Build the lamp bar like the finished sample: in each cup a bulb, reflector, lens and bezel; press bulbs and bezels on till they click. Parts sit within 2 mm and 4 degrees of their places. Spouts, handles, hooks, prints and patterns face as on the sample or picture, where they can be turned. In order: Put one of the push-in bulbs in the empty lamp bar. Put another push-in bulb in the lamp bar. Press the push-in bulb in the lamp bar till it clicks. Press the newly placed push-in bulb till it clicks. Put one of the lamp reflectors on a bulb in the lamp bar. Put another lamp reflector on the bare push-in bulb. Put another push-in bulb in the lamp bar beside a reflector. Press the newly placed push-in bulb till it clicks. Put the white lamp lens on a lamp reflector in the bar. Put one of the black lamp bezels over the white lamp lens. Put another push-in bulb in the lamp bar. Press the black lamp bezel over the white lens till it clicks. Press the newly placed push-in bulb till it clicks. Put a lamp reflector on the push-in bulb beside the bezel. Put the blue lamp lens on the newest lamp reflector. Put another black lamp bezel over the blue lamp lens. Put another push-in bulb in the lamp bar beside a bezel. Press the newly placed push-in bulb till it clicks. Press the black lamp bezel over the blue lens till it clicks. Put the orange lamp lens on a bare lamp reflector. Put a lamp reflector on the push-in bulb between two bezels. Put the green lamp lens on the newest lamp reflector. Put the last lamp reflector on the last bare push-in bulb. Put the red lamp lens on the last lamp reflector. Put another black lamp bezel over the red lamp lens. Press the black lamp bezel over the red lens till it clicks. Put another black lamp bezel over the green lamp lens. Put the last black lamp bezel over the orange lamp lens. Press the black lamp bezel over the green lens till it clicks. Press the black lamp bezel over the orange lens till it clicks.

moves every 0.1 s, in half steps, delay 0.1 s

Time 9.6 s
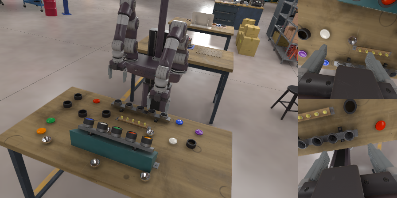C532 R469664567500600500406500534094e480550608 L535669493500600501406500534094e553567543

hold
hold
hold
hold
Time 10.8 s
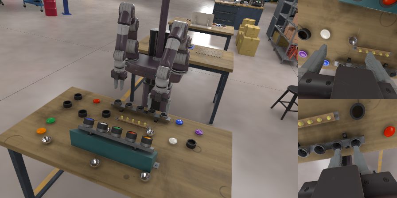C532 R472679558500600501406499535030e478558592 L535669493500600501406500534094e553567543

R523586446
R521588448
R521586448
R520580449
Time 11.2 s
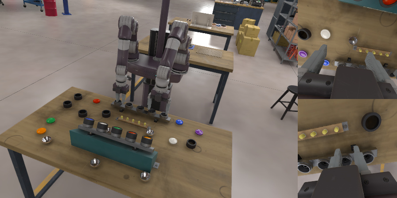C532 R477697546500600501406499535030e480573574 L535669493500600501406500534094e553567543

R519570456
R514552466
R509530480
R504512490
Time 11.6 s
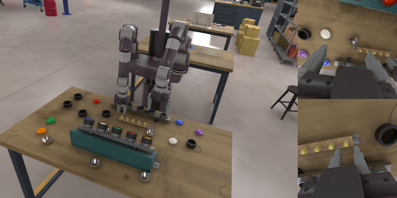C532 R480711538500600501406499534030e482587564 L535669493500600501406500534094e553567543

hold
hold
hold
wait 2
R500498503 L500496503
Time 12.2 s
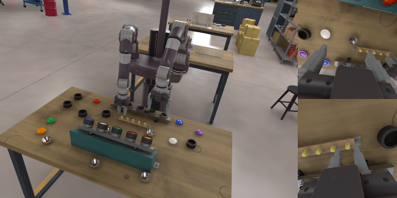C532 R481712537500600500406500534030e482589563 L535669493500600501406500534094e553567543

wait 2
R500498503
hold
R500500503 L499500504500500500460
R500512503 L496510513500500500460
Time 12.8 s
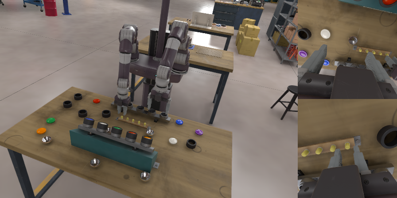C532 R481712537500600500406500534030e482589563 L535669493500600501406500534094e553567543

R499524501 L490526521500500500460
R499530501 L482548538500500500476
R500526503 L473570552
R500516503 L469584562
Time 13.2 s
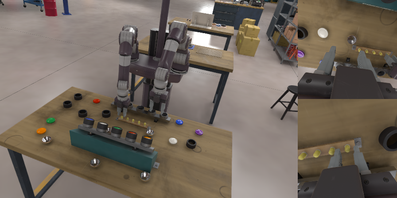C532 R481716537500600501406500534030e482593561 L533674497500600501406500534054e551568543

R500504503497500500470 L467590566499500501500
L466592568
R500498503500500500500 L466590568
L469586565
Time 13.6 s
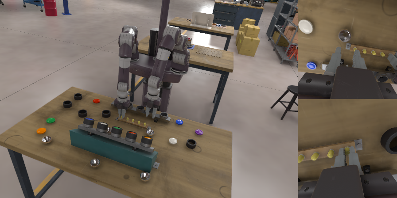C532 R481718537500600499406500534012e482594561 L526693510501600501406500534030e543575541

R500498500 L472580559
R501488501 L479560544
R503476506 L484538530
R507466521 L493516516
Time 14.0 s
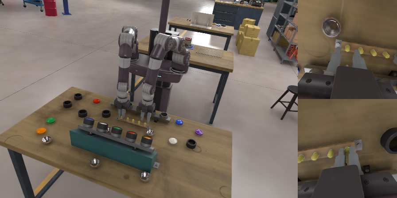C532 R481717537500600500406500534012e482594561 L520710521501600501406501534030e534586541

R513460541 L499502507499500501500
R521456564 L501498501
R525458579
R525464582
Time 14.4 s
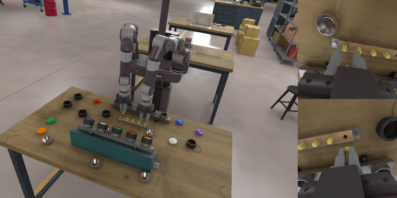C532 R483710545500600499406500534012e484585566 L519712523500600500406500534030e532588541

R522468574
R515476552
R511486534
R507494516
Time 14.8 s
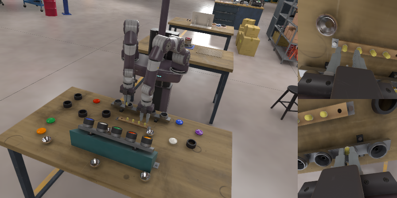C532 R487703559500600499406500534012e487577574 L519712523500600500406500534030e532588541

R503498506
hold
hold
R504504510 L504502504
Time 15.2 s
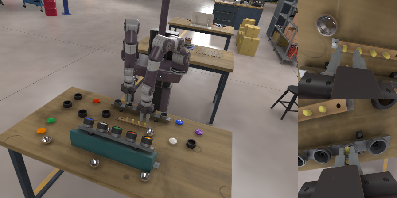C532 R488703561500600500406500535012e488576574 L519712523500600500406500534030e532588541

R508510520 L507508504
R511516528e508514506 L508514506e499506496
R513520530 L507518504
R508522520 L506518503
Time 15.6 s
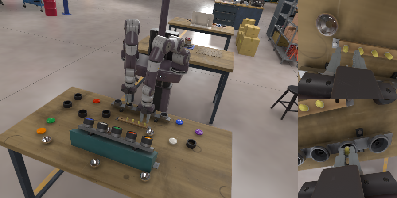C532 R489705564500600500406500534012e489578574 L520714523500600500406500534030e532589540

R504520513 L504516501
R501520504 L503516503
R500516503 L500512503
R500510500 L500506503
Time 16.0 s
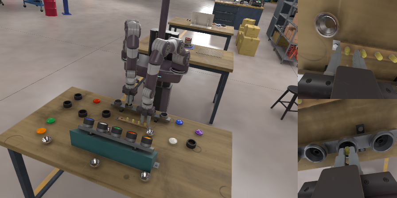C532 R491709567500600500406500534012e490582573 L521718524500600500406500534030e532592539

R501506501
hold
hold
R501502501500500500510 L500498500500500500470
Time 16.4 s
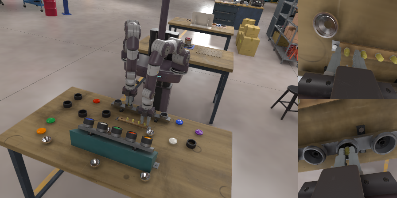C532 R491711567500600500406500534012e490584572 L521719524500600500406500534030e531593539

hold
hold
hold
hold
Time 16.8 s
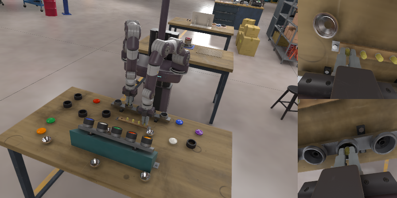C532 R491711567500600500406500534017e490584572 L521719524500600500406500534012e531593538

hold
R499492501
R499480501
R500476503 L503492503
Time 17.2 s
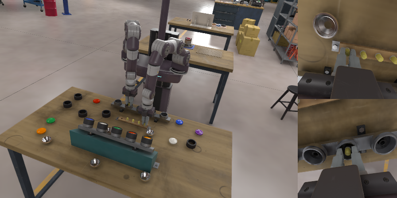C532 R491711567500600500406500534022e490584572 L521719524500600500406500534012e531593539

L503480503
R501494501500500500478e499498521 L518468510e503488503
Re500502517 L542460523e527456507
R501498501 L571458537
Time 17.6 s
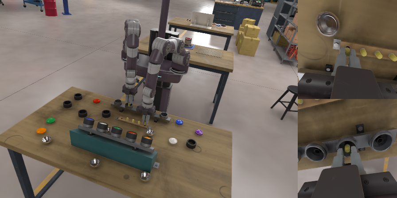C532 R491708567500600500406500534004e490581575 L522715524500600500406500534012e533590539

R501502504 L590460546
R501506501 L596466548
R501512501e500514503 L593470548e533480502
R499516501e500518506 L578474538
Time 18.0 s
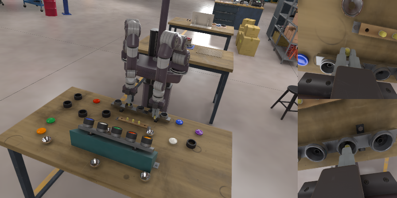C532 R491708567500600500406500534000e490582576 L539707533500600499406500534012e543580540

R499520501e499522501 L555480527e528486497
R499524501e500524497 L531490517
hold
R497500497500500500510 L497500497
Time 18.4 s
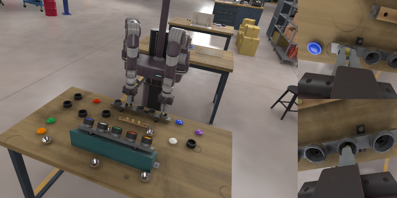C532 R491709567500600499406500534000e490583578 L551703539500600500406500534012e551576539

R497500497500500500505
R499502499
hold
hold
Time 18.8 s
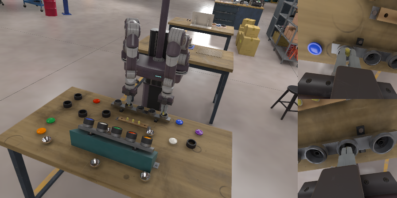C532 R490709566500600500406500535000e490583578 L551703539500600500406500534012e551576540

hold
R503500506
R501498504
R496486493503500500500
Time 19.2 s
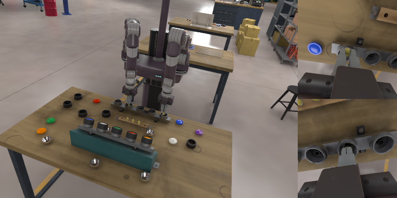C532 R491709566500600499406500534000e490583578 L551703539500600500406500534012e551576540

R487476470
R475486438
R465502414499500499540
R459514399500500500540
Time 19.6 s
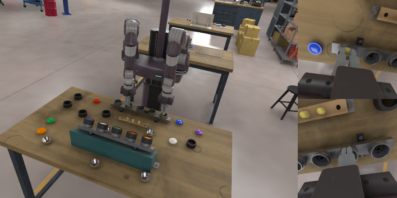C532 R487707557500600501406500534000e487581577 L551703539500600500406500534012e551576540

R458516395499500501540
R456518394499500501540
R456518394497500500534
R458520395
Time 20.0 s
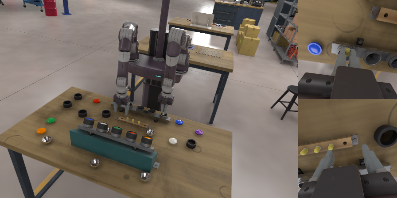C532 R478710535500600501406500535074e481589568 L551703539500600500406500534012e551575540

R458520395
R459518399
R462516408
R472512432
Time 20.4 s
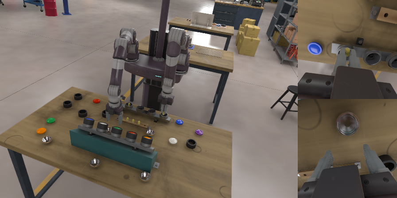C532 R469715514501600501406500535074e476602559 L551703539500600500406500534012e551575540

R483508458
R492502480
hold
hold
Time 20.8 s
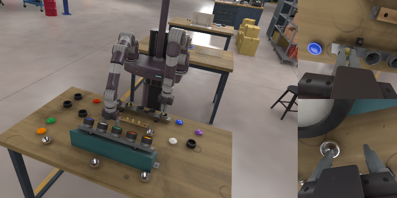C532 R466716506500600500406500535074e474610555 L551703539500600500406500534012e551575540

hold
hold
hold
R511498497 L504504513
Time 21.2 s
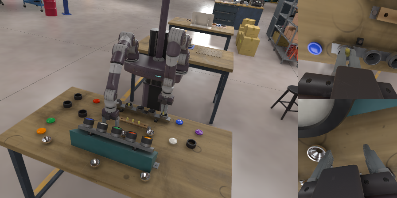C532 R466716506500600500406500535074e474610556 L551703539500600500406500534012e551575540

R525498492 L508508523
R545498486500498500500 L511514531
R558496479 L513518533
R551496480 L510522524
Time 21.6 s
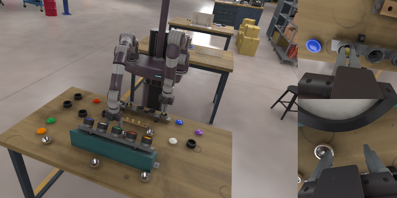C532 R473716504500600500406500534074e477611555 L552705543500600500406500534012e550577539

R535498487 L504522513
R518500496 L500520506
L499516504
L500510503
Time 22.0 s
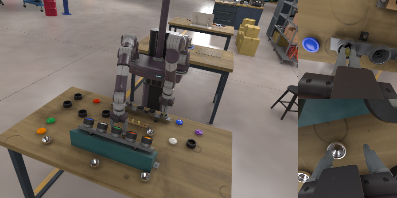C532 R479716501500600500406500534074e482613553 L553710545500600500406500534012e549583536

L501506501499500499510
hold
hold
L499488501
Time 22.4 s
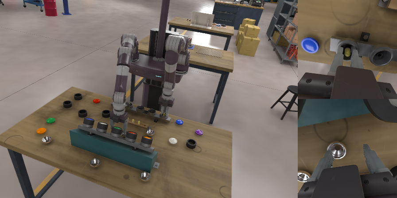C532 R479716501500600500406500534074e482613554 L554711546500600500406500534022e549585536

L499478501
L499478501
L500488503
hold
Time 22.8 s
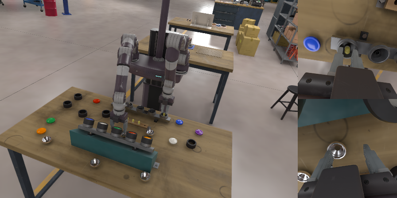C532 R479716501500600500406500534074e482613554 L553708545500600500406501534022e549581537

hold
L500500503500500500478
hold
L500498503
hold
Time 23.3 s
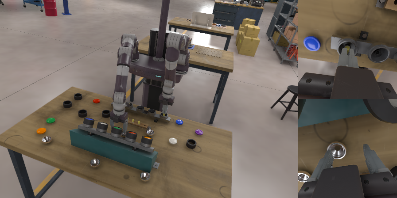C532 R479716501500600500406500534074e482613553 L553708546500600500406500534000e549581538

hold
L501502501
L500504500
L499510501
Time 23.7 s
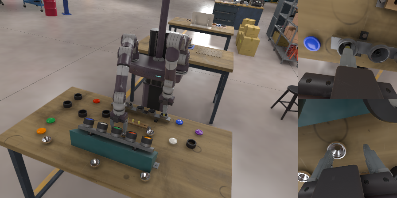C532 R479716501500600500406500534074e482613554 L553708545500600500406500534000e549581537

L500514503
L500518503
L500524503
R500498500 L501524501
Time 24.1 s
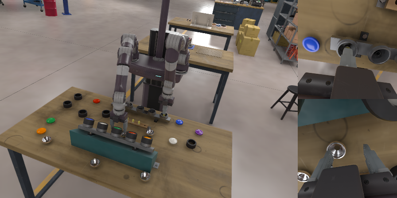C532 R479716501500600500406500534074e482613553 L553709545500600499406501534000e549583537

L500522503501500501500
L500510503
L500496500
L493484487500498500500
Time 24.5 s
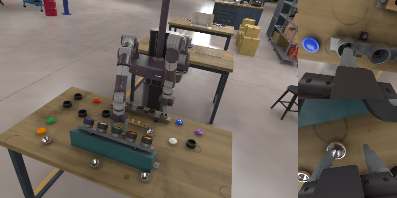C532 R479716501500600500406500534074e482613553 L553709545500600500406500534000e549583537

L480474469500496500500
L465486442500490500500
L452506418500484500540
L444522406500480500540
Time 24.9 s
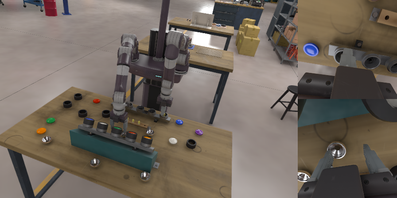C532 R479716501500600500406500534074e482613554 L548707536500600500404500529001e549579538

L444530404500478500540
L447530409499478501534
L452528418497480500500
L463520440497486500500
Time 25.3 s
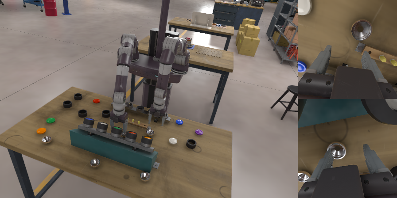C532 R479716501500600500406500534074e482613554 L537713516500600500401500514074e545587533

L477514463499492501500
L490506484499496501500
hold
L500498500
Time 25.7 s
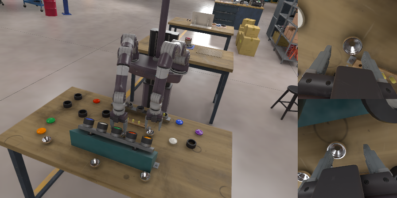C532 R479716501500600500406500534074e482612554 L533716509500600500400500509074e543592531

hold
R501498501 L499498501
R513502499 L493504499
R525506497 L487510496
R535514496 L486518494
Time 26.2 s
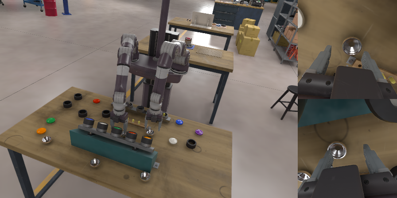C532 R480716501500600500406500534074e482613553 L532716509500600500400500509074e542593531

R537518494 L486522494
R525522497 L492522497
R510520499 L497518500
R501512501
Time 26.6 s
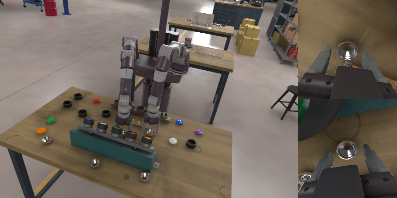C532 R487720499500600500406500534074e486617553 L530721507500600500400500509074e540598530

hold
hold
R500498503500500500460 L500498503500500500460
R500498503500500500460 L499498501500500500460
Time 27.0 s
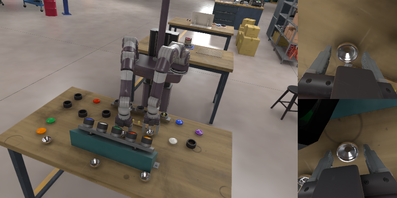C532 R487722499500600500406500534074e486619552 L530722507500600500400500509074e540599529

R500498503500500500460 L499498501500500500460
R500498503500500500490 L499498501500500500490
R499498501500500500490 L500498503500500500490
R499498501500500500490 L501498501499500501490
